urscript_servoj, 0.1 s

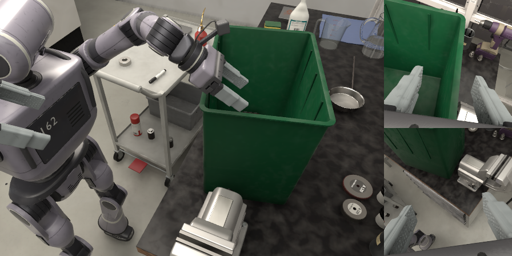R joints 133 51 -65 97 -60 95 20, 350 -187 512, 49 53 -69, 72 -69 -2, 94. L joints 127 3 -98 49 -104 83 58, 640 102 447, 77 21 -60, 26 -97 0, 70. Torso joints 425. Camera 739 -416 870, -27 64 -72, 92 39 0
servoj([2.3266, 0.8941, -1.1357, 1.6846, -1.0405, 1.6514, 0.3528]) # right
rq_move(0) # right
servoj([2.2135, 0.0561, -1.7123, 0.8517, -1.8151, 1.4409, 1.0196]) # left
rq_move(65) # left
set_torso([0.425])

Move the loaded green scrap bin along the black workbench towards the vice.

servoj([2.3283, 0.8920, -1.1358, 1.6818, -1.0408, 1.6531, 0.3530]) # right
servoj([2.2952, 0.1338, -1.6994, 1.0182, -1.7733, 1.5178, 1.0831]) # left
